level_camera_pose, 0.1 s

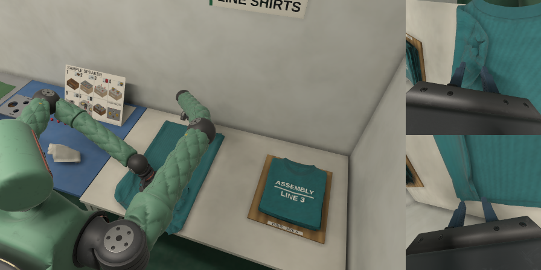R 0 1207 1257, 51 84 -19, -79 55 28, 36. L -180 1201 787, 51 84 -19, -79 55 28, 36. Base. Camera 2059, 0 72 70, 100 0 0
R500802564551584481421555528036 L455800447551584481421555528036 B500500500

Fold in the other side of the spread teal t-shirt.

R498801565550585482420553529036 L453800447550585482420553529036
